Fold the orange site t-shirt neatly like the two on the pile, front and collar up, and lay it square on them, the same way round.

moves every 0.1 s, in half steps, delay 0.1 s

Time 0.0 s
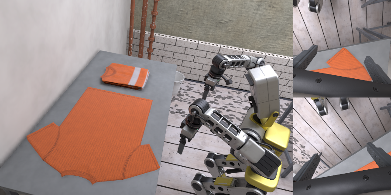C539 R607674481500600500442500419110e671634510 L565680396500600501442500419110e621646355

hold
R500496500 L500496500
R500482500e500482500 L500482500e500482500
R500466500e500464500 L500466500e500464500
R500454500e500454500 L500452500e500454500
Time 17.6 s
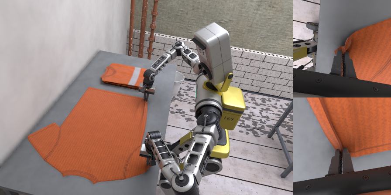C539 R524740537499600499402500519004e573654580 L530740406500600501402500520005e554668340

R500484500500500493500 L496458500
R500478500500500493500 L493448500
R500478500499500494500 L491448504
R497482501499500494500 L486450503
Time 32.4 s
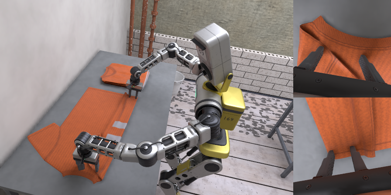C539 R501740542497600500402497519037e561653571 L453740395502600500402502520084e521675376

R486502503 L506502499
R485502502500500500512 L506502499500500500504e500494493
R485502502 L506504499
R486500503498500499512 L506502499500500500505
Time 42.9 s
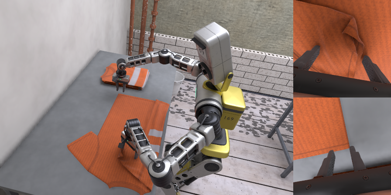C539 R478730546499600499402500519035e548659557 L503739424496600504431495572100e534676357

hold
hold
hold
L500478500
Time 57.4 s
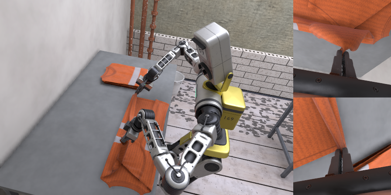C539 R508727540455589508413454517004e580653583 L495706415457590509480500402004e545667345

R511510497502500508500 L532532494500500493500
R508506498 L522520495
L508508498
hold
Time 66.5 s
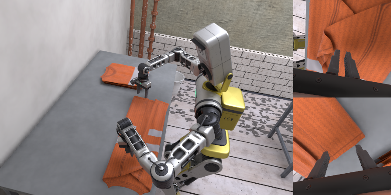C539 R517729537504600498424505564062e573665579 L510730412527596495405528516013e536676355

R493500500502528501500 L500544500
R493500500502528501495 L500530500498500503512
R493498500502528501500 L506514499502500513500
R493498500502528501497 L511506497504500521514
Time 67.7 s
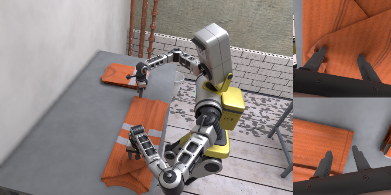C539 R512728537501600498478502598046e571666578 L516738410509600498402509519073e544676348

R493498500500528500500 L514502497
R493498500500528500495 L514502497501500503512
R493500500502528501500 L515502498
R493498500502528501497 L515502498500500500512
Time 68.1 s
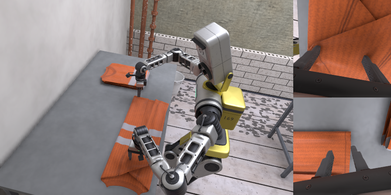C539 R511728537501600499499501600041e570665578 L519738410506600499402506520098e546675346

R493498500502528501500 L517502496500500500500
R493498500502526501500 L514502497
R494500501500516500500 L508502498500500500500
R497500501
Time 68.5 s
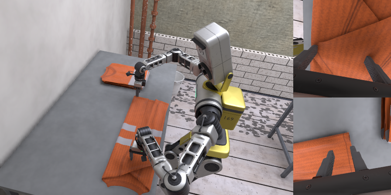C539 R509728537500600500519500598038e569665577 L522738409505600499402505520110e548674344

hold
hold
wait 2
R516498489500496500500 L501472498
R531498477500494500500 L498446503500502500493
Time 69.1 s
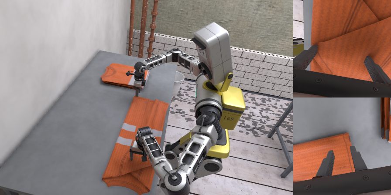C539 R509728537500600499519501598038e569665577 L522738409505600499402505520110e548674344

R538498472500492500500 L482452526500508500500
R538498472500492500500 L467474550500516500500
R536498473500492500500 L458486561500522500500e437518553
R537498474500492500500e507494504 L460488562500522500494e439510554
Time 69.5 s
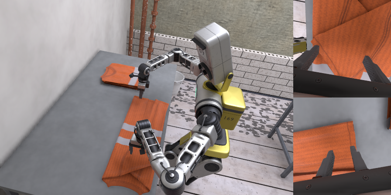C539 R516727532500600500514501599038e571665578 L518730414505600499403505526103e543674348

R538496472500492500500 L460486562502522501500
R537496471500492500500 L457486563502522501496
R537498471500492500500 L458488561502522501500
R538498472498492499500 L460488562502520501495
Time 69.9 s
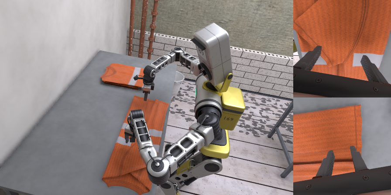C539 R524726526499600500508500600038e573664579 L510727428505600499409505541093e531676360

R538498472499492497500 L460486562501520503500
R536498473501492498500 L461488563501522503494
R536498473500492500500 L472494569502526501500
R537496471500492500500 L484500575502528501494
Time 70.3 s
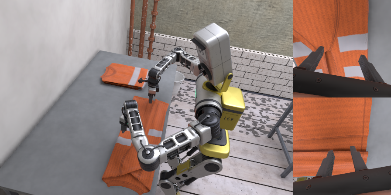C539 R532726520500600500502500600038e573665579 L501724441504600499417504555082e522676374

R538496472500492500500 L491500579501530503500
R535498474500492500500 L493502580501532503494
R521498485 L493502580502532501500
R509500494498498499500 L493500580502530501493
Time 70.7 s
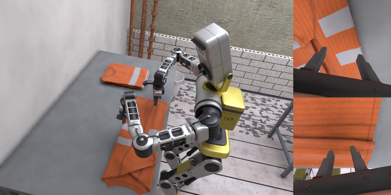C539 R540725514499600500496500600038e572665578 L499724458503600498431503572070e517677389

R501500498 L493500580502530501500
L493502580502532501494
L493502580503532502500
L493502580502530504494
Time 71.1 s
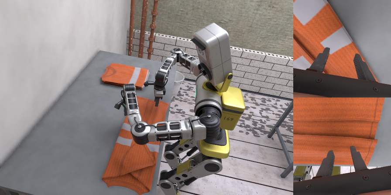C539 R541725513500600499495501600038e571666578 L497724473503600498447503585057e515676406

L493502580501530503500
L493500580502532501493
L493500580503532502500
L493500580503530502494
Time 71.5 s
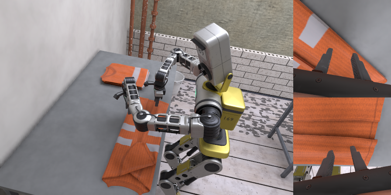C539 R541725513500600499495501600038e571666578 L496725492501600499471502596044e516674424

L493502580502530501500
L493502576502528501500
L495500546501518503500
hold
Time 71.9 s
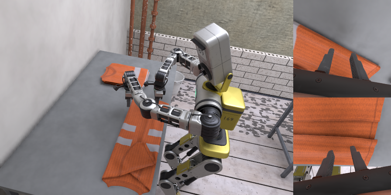C539 R541725513500600499495501600038e571666578 L495725509501600500493500600038e524671443

L497500501
hold
hold
B499500499
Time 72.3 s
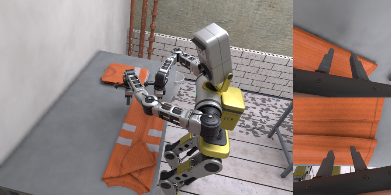C539 R541725513500600499495501600038e571666578 L494725511500600500496500600038e525670445

B499500489
B500500472
R501500503 L503500502 B500500455
L502500504500502500500 B500500443
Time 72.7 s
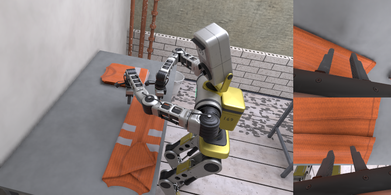C539 R543725515500600499499501600038e576666580 L496725515500600500499500600038e525670448

B500500440
B500500446
B500500459
B500500477
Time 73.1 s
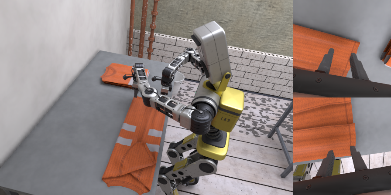C539 R554725526500600499516501599038e597666584 L508725534500600500517500599038e525670463

L498500499
R498500499 L498500496
hold
hold
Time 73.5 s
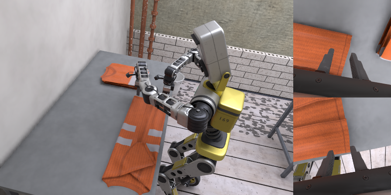C539 R556725528500600499520501598038e602666584 L511725537500600500521500598038e525670466

R500500500
hold
hold
R502524497 L499526497
R504548493 L498550496500498500500
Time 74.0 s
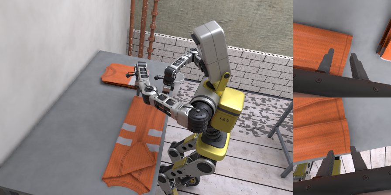C539 R556725528499600499520501598038e602666584 L511725537500600500521500598038e524670466

R502556492501500498500 L496558495
R500548493 L499550494
R500538496 L500538496
R501526498 L499526497
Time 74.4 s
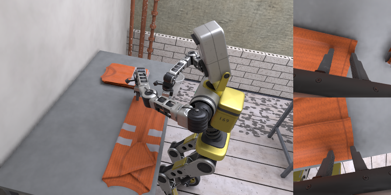C539 R557736527501600500520500598038e601671583 L511737536500600500520500598038e525675466

R500516500 L498516499
R498510499 L500512500
R498506499
R500504500
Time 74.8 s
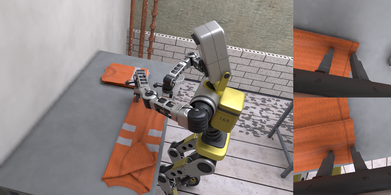C539 R557740526500600500520500598038e600673583 L510739536500600500520500598038e526677466

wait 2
R499504497500500500495 L499506497498500499494
R499504497500500500490 L498506496
R499502497 L499506494
R500502496500500500497 L499506494500500500491
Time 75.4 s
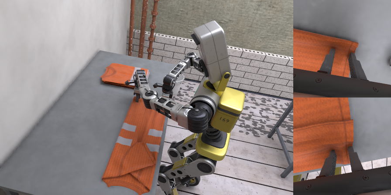C539 R557740526500600500520500598028e600673582 L510739536500600500520500598033e526677466

R500504496 L499506494
R500504496498500499497 L499506494
L499506494
R500504496500500500496 L497506493498500499494
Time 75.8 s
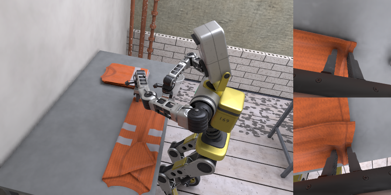C539 R556740525500600500520500598023e599673582 L510739535500600501520499598024e525678464

R499504494500500500500 L498506492
R500504496498500499496 L498506492498500499497
R500504496
R500504496500500500495 L499506494497498501494
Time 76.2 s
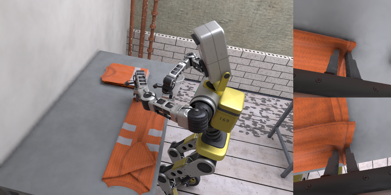C539 R556740525500600500520500598016e599674582 L510739534500600501520499598017e524678463

L499506494
R500504496498500499494 L498506492498500499494
R500504493498500499494 L496506491500500500494
R498504492 L497506489
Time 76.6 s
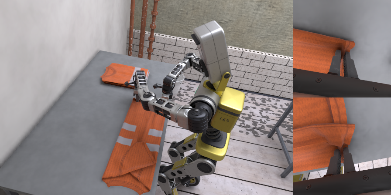C539 R556740524499600500520500598008e598674582 L510739533500600500520500598009e524678463

R500504493
L499506494498500499500
L499506497
hold
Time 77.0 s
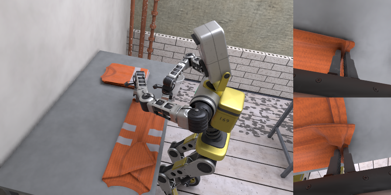C539 R556740523499600500520500598008e597674581 L510739532500600501520499598009e522679461

hold
R502482501507500497500 L498486499506500499500
R502462501514500497500 L500464500514500497500
R500452500518500497500 L500452500517500496500
R499454502518500497500e462468489 L501452503517500496500
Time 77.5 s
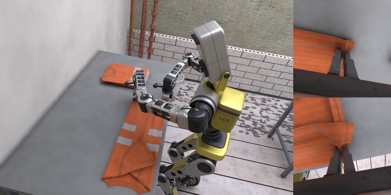C539 R556736523501600505520495598008e594672580 L510736532501600505520495598009e519678458

R501454503517500496500 L500454504517500496500
R502454504517500496500 L501454503517500496500e477486472
R502456504517500496500 L501454503517500496500
R500456504517500496500e469460486 L501456506517500496500
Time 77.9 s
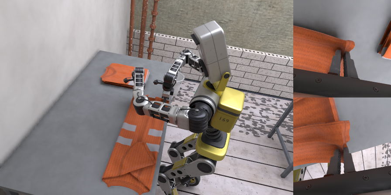C539 R556726523503598517519483597008e587666578 L510726533503598517519482596009e514676451

R500454504517500496500e467448482 L501456506517500496500
R500454504517500496500e470438479 L501454506515500498500
R500454507517500496500e477436481 L500452507515500498500
R501454510517500496500e482436480 L502454508517500496500
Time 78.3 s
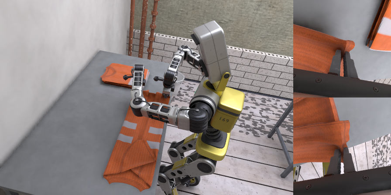C539 R556717524505596528519472594008e581656574 L510717534506596528519472594009e511675446

R503454511517500496500e488436481 L503454511517500496500
R503454514517500496500e494436480 L502454513517500496500
R504452517517500496500e497436477 L504452517518500497500
R504452517517500496500e502436478 L503452518518500497500
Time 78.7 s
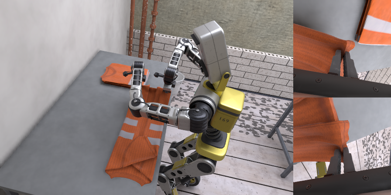C539 R557707526508592539518460590008e578642570 L510707535508592539518461590008e509673444

R503452518517500496500e506436478 L503454518517500496500
R504454521515500498500e512438477 L504454521517500496500
R504454521515500498500e515440479 L504454521514500497500
R505456519514500497500e518444478 L505456519513500498500
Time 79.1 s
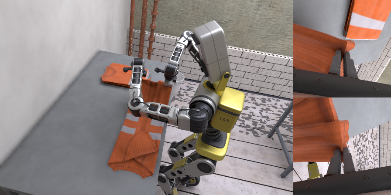C539 R557696531510586551517448584008e580628566 L511696540510585551517448584008e508672443

R505456519514502497500e521446478 L505456519513500498500
R505458519513500498500e524450477 L504458521514500497500
R504458521513500498500e525452478 L504458521513500498500
R504458521511500497500e528454477 L505460522513500498500
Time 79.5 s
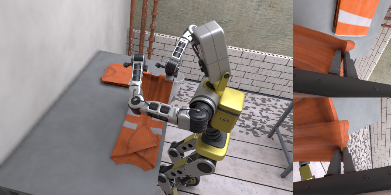C539 R558688534512580558516441579008e584617561 L512687543512581558516441579008e509669444

R504460521511500497500e530454478 L504458524511500497500
R505460522511500497500e531458477 L503460523511500497500
R504460524511500497500e531462479 L504460524510500499500
R504462524510500499500e531474488 L506462525510500499500
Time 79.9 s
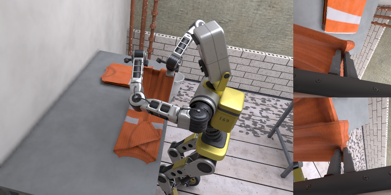C539 R559679539513575565515434574007e591607557 L513679548513575565515434574008e510666447

R505462526508500498500e526484500 L506462525510500499500
R506466525508500498500 L504466524508500498500
R502478515 L502478515
hold
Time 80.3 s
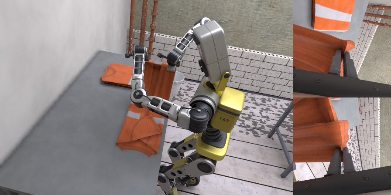C539 R560670545514570570514429569007e597603556 L514670554514570570514429569008e511663451

hold
R500500500
hold
hold
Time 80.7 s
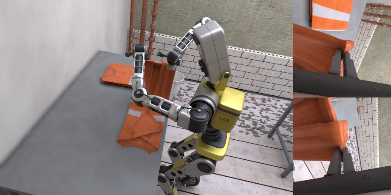C539 R560669545514570570514428568007e597603556 L514669555514570570514428568008e512662451

hold
L497500501
hold
hold
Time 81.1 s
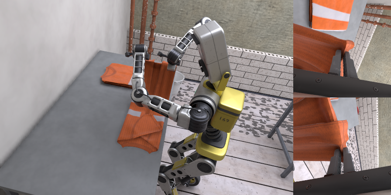C539 R561669545514570570514428568007e597603556 L514669555514570570514428568008e512663451

hold
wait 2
R496500479497500501500 L496500479497500501500
R492500460494500501500e488484467 L494500461494500501500
R490500452494500501500e489476453 L490500452494500501500
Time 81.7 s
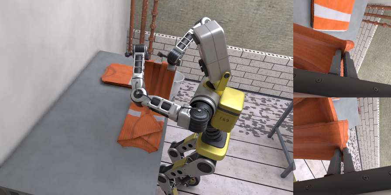C539 R560669543514571569514429569007e597603555 L513669552514571569514429569008e511663450

R492500453494500501500e487480459 L490500452494500501500
R491500454492500502500e485490472 L492500453493500500500
R491500454492500502500 L491500454493500500500
R491502454493500500500 L491502454492500502500
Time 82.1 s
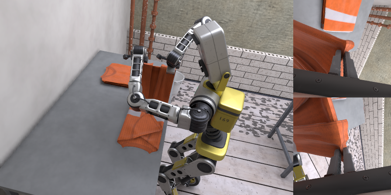C539 R558669532513574566515433573007e594599547 L511669542513574566514433572008e507663443

R491502454493500500500 L491502454492500502500
R492500455492500502500 L492500455490500501500
R492500455492500502500 L492500455490500501500
R492502455490500501500 L492500455492500502500
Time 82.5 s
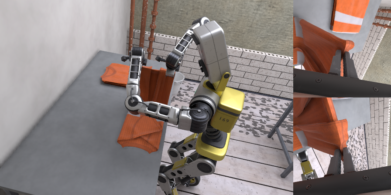C539 R556669523512578562515437576007e590598542 L509669532512578561515438577008e505663437

R491504457490500501500 L489502456492500502500
R491506457489500503500 L491506457490500501500
R491510457489500503500 L494510456490502501500
R492516455490500501500 L491518457490500501500
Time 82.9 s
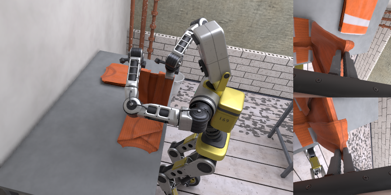C539 R554670515511582557516442580007e586599539 L508670524511581557516442580008e503663431

R491524457490500501500 L491526457489500503500
R491532457489500503500 L493532458489500503500
R493536458489500503500e479508477 L493536458487500502500
R493540458489500503500e476512478 L491540457487500502500
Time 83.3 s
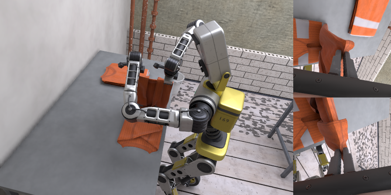C539 R552675505510586550517449584007e581600535 L506675515510585551517448584008e502665425

R492544460489500503500e469522490 L491544457489500503500e498510466
R492544460489500503500e465526492 L492546460489500503500
R492544460487500502500e471522487 L492544460487500502500
R490542459486500503500e475518483 L493542458487500502500
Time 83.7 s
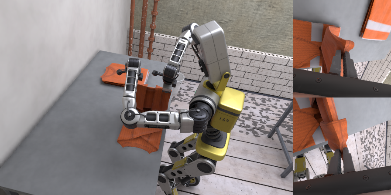C539 R551684496509589544518455588007e575604531 L504684506508590544518456588008e502668418

R492542460489500503500e475518483 L493540458489500503500
R493538458489500503500 L492538460489502503500
R493538458489500503500 L490538459489500503500
R492536460489500503500 L492538460490500501500
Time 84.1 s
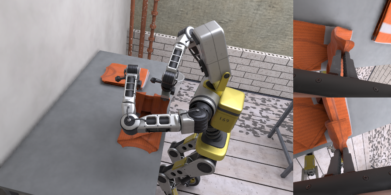C539 R549694486507593535518464592007e569608527 L502694496507593535519464592007e502671411

R492538460489500503500 L493536458488500500500
R492538460487500502500 L493538458487500502500
R492538460487500502500 L492538460489500503500
R492538460489500503500 L492538460489500503500
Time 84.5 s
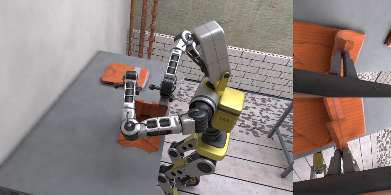C539 R547701479506596528519471594007e565613523 L501701488506596528519471594007e503673405

R492538460489500503500 L492538460487500502500
R494540461489500503500 L494540461487500502500
R494540461489500503500 L494540461489500503500
R492540460489500503500 L492540460489500503500
